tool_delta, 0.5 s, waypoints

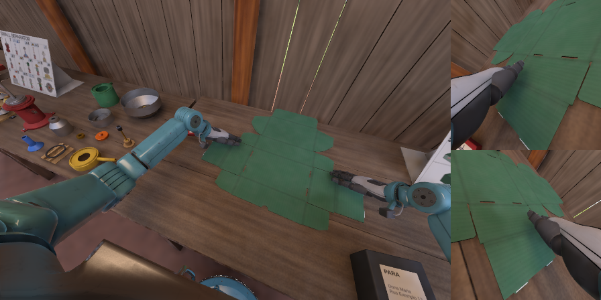R 411 555 247, -8 99 -9, -14 7 99, 29, tips 55 104 74, 27 143 97, 5 153 102. L -21 554 454, 0 99 -12, -80 -7 -60, 29, tips 55 -104 74, 27 -143 97, 5 -152 104. Base. Head 20 50. Camera 1333, 0 76 64, 100 0 0

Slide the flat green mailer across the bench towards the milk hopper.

R500500501501500500499t500500500i500500500m501498503 L499501502499500500501t500500500i499500500m498496492 B493501506
